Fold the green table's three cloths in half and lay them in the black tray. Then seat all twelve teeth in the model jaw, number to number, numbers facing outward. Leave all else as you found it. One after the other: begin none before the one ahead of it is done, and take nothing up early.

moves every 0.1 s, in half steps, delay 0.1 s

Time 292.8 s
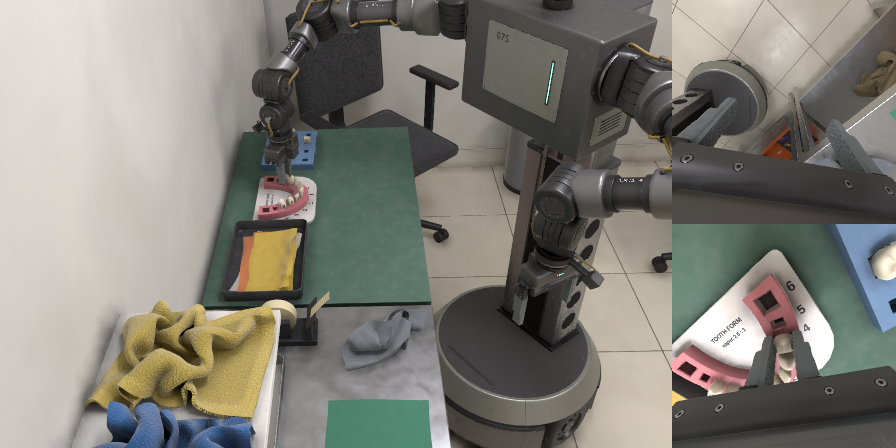C538 R453762630500600500544500590021e482661673 L591737473500600500411500455108e633642438

hold
R500500500500500500510
hold
R500494500
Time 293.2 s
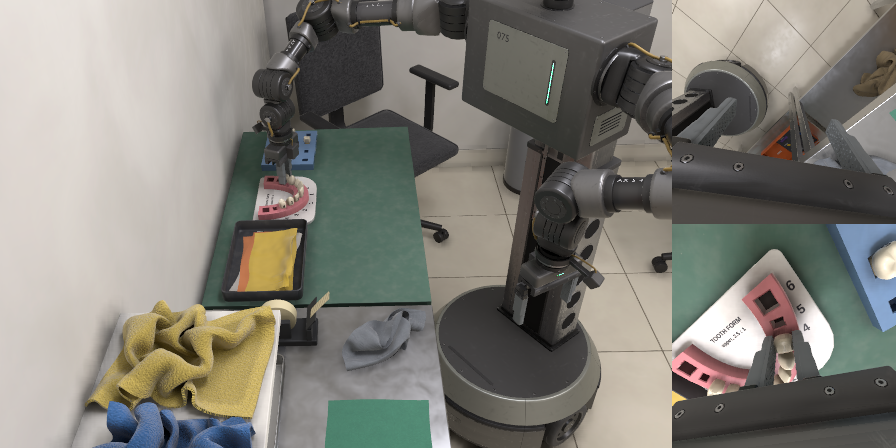C538 R453762630500600500544500590030e482661673 L591737473500600500411500455108e633642438

R500486500
R500476500
R500468500
R500460500
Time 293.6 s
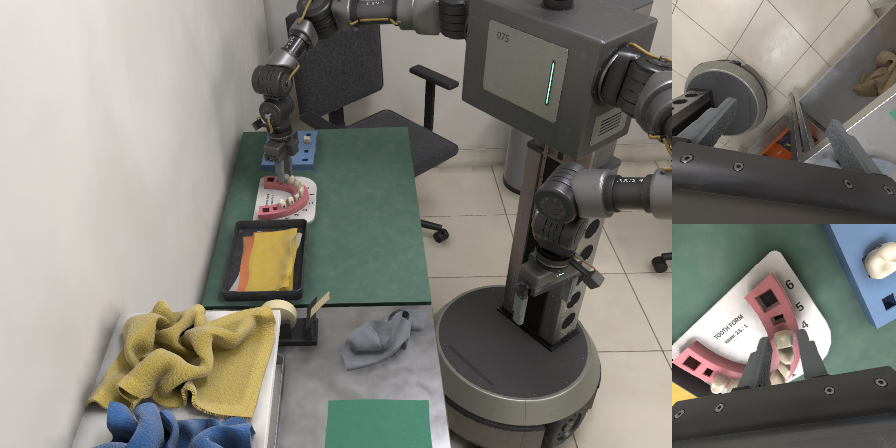C538 R453757630500600500544500590031e483659674 L591737473500600500411500455108e633642438

R502460501
R500474500
R500492500
hold
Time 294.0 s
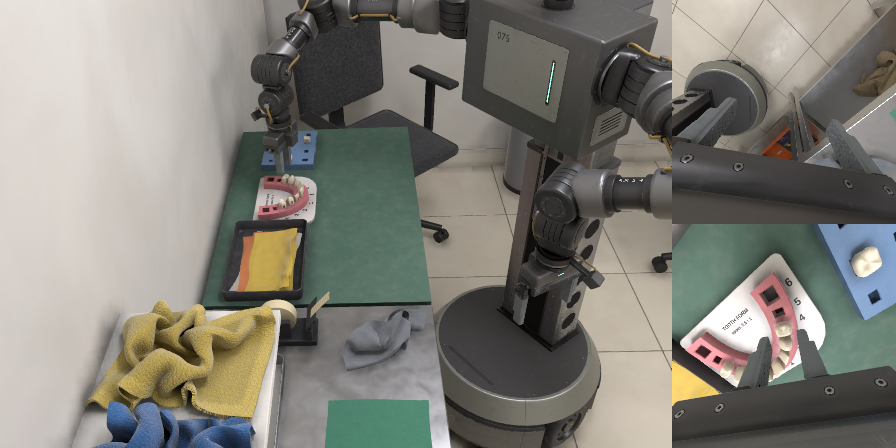C538 R453752630500600500544500590031e483657676 L591737473500600500411500455108e633642438

hold
R501500507499514502500
R502500519499526502500
R501500536500530500500
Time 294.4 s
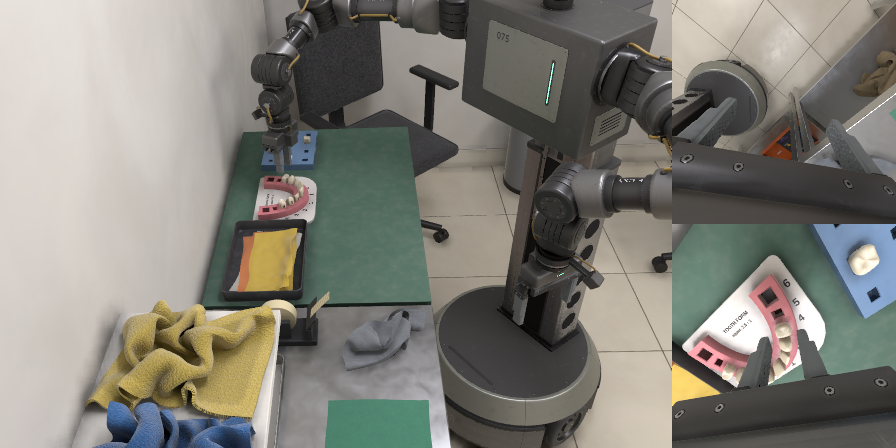C538 R453752632499600500552500586031e484657678 L591737473500600500411500455108e633642438

R502500552500530500500
R502500565500532500500
R504500575498532499500
R504500584498530499500
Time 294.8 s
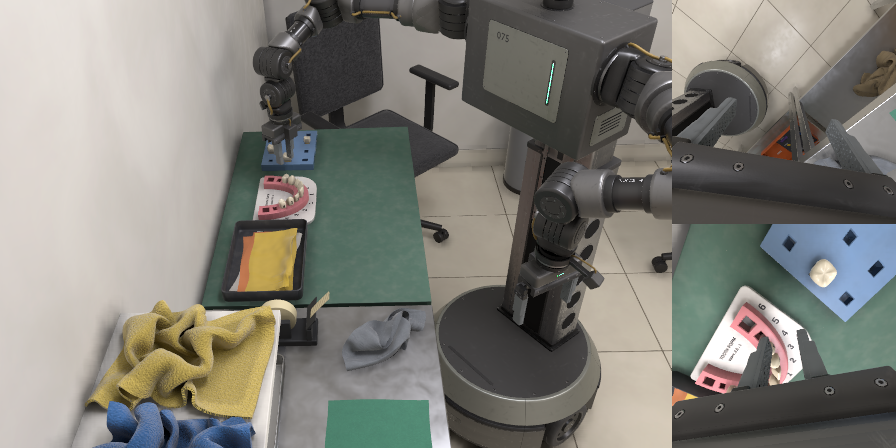C538 R453752645500600500570500572031e489657687 L591737473500600500411500455108e633642438

R502500594500530500500
R502500598500530500500
R504500599500530500500
R504500599500532500500
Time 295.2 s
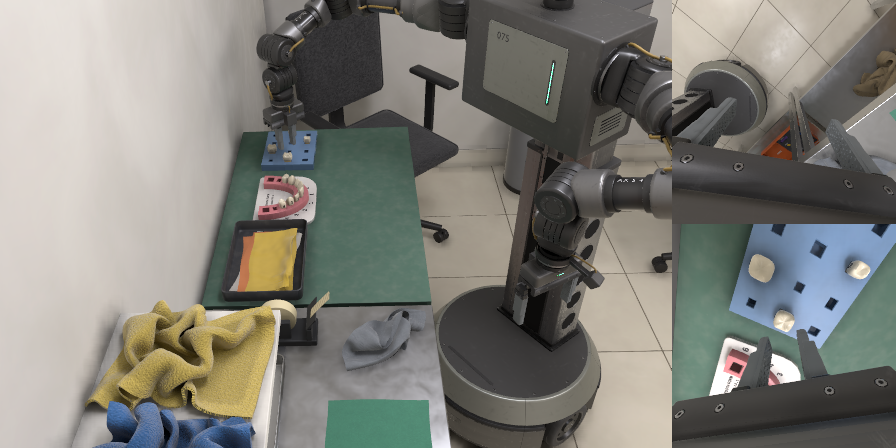C538 R454752665500600499584500554031e497655698 L591737473500600500411500455108e633642438

R504500597500532500500
R503500592500530500500
R501498587502530501500
R501498576502530501500
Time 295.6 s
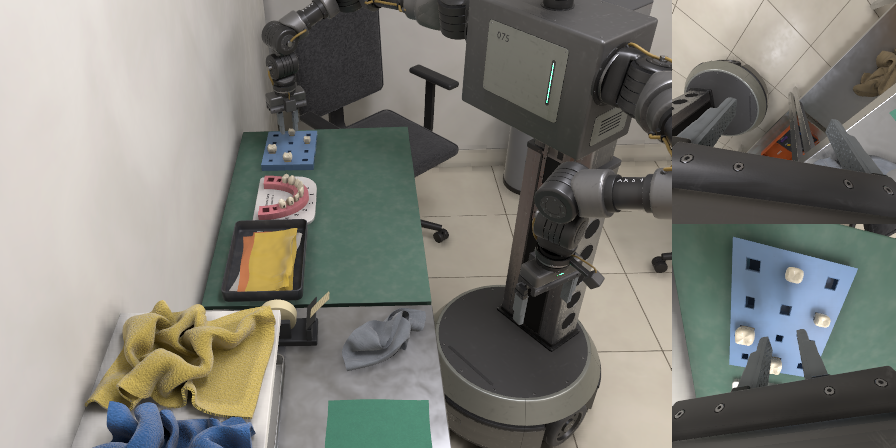C538 R454752685500600500594500533031e504654706 L591737473500600500411500455108e633642438

R502500565500530500503
R504504553500532500500
R502508537500530500500
R501510521500530500500
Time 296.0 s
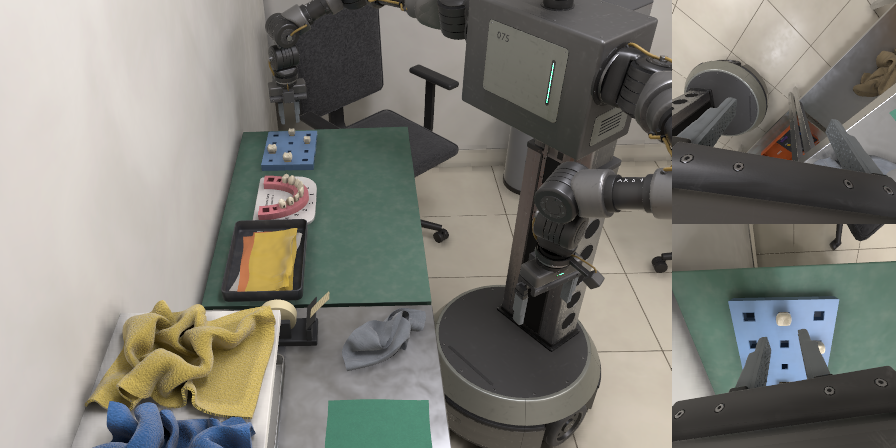C538 R454753697500600500599500511034e507654709 L591737473500600500411500455108e633642438

R500512509500528500500
R499510502500520500500
R500508500500512500500
hold
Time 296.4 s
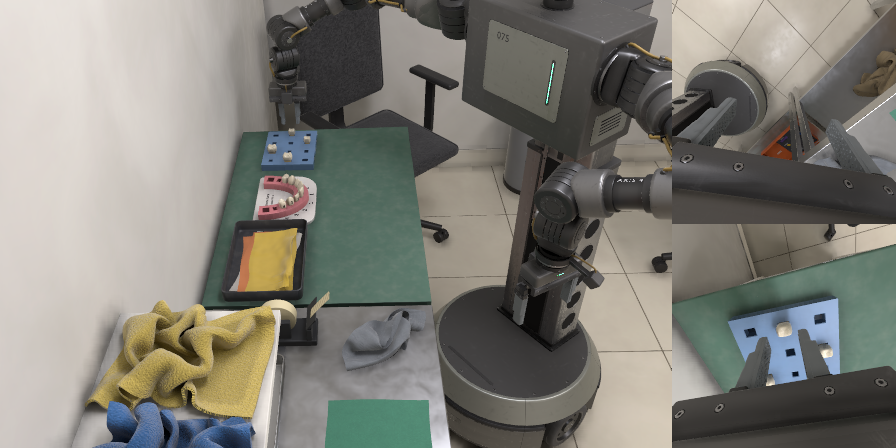C538 R454755698500600499600500496034e506655708 L591737473500600500411500455108e633642438

hold
hold
R498510499
R500520500503500499500
